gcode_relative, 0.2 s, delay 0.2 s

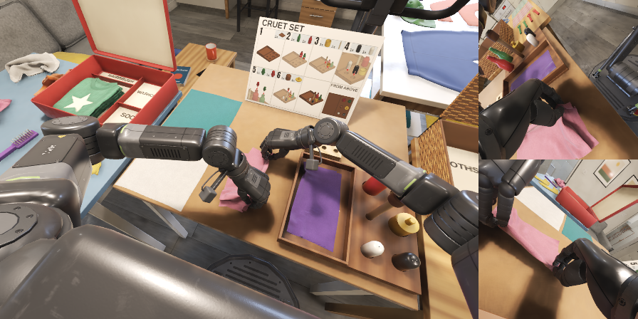R 478 72 28, 0 21 -98, 3 98 21, 0, tips 15 44 122, 20 57 125, 4 53 125, -12 50 121, -28 53 109. L 300 85 45, 1 14 -99, 3 99 14, 0, tips 16 -45 122, 21 -58 126, 4 -54 124, -13 -51 122, -28 -53 110. Base. Head 20 54. Camera 81 26 607, 51 20 -84, 34 -94 -1

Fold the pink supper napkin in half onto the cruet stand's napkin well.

T1 G91 G1 X0.0 Y0.0 Z0.0 A0.0 B0.0 C0.0 S13.7
T1 M100 (thumb) -2.0 -25.0 6.0
T1 M100 (index) 1.1 18.0 3.0
T1 M100 (middle) -0.1 17.0 1.9
T1 M100 (ring) 0.8 15.3 0.2
T1 M100 (little) 0.0 14.1 0.0
